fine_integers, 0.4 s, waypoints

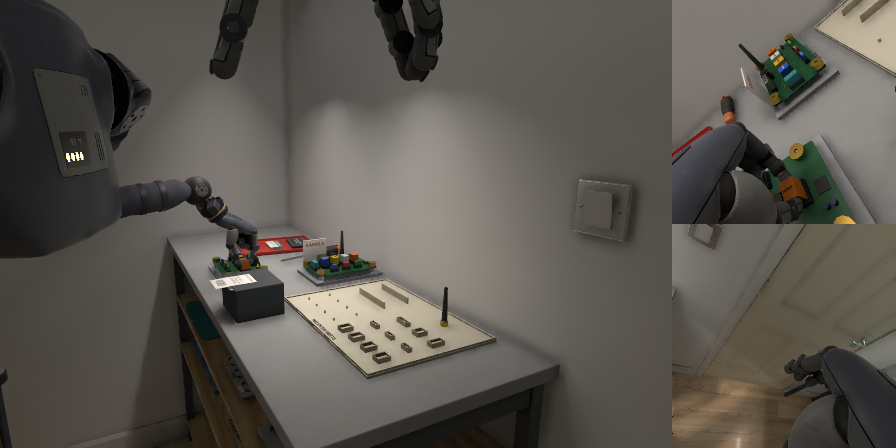R 399 -272 453, 0 0 -100, 100 0 0, 96, tips 15 -12 123, 21 106 124, 4 106 125, -13 107 122, -28 104 102. L 220 612 58, 2 2 -100, -92 -38 -2, 7, tips 15 -32 124, 15 -61 126, 6 -45 63, -10 -43 56, -22 -41 51. Base. Camera 390 -574 414, 6 97 -21, 100 -6 0
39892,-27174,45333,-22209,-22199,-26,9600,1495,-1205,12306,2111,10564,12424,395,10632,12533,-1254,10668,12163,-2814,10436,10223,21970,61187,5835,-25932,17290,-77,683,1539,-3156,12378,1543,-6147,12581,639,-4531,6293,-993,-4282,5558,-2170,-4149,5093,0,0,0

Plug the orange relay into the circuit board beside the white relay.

39971,-26966,45364,-22212,-22204,-3,9600,1492,-1200,12307,2112,10562,12425,393,10631,12533,-1256,10666,12164,-2815,10434,10224,21751,61129,4379,-26019,17326,-53,0,2046,-6837,10582,2383,-2146,10292,634,-4537,6291,-1005,-4305,5516,-2100,-4064,5167,0,1,0
